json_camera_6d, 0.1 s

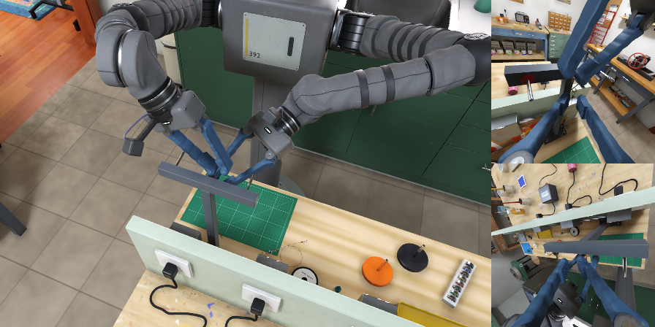R -51 4 691, 49 63 60, -79 3 61, 18. L -53 34 756, -75 67 1, -60 -69 41, 15. Camera 957, 2 -60 -80
{"right": {"position": [-0.051, 0.004, 0.691], "rotation": [-0.366, 0.773, -0.518, -0.792, 0.034, 0.610], "gripper": 0.018}, "left": {"position": [-0.053, 0.034, 0.756], "rotation": [-0.280, -0.295, -0.914, -0.604, -0.686, 0.407], "gripper": 0.015}}

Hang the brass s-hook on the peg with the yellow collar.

{"right": {"position": [-0.051, 0.005, 0.692], "rotation": [-0.366, 0.773, -0.518, -0.792, 0.034, 0.610], "gripper": 0.018}, "left": {"position": [-0.059, 0.037, 0.753], "rotation": [-0.280, -0.295, -0.913, -0.602, -0.687, 0.407], "gripper": 0.015}}
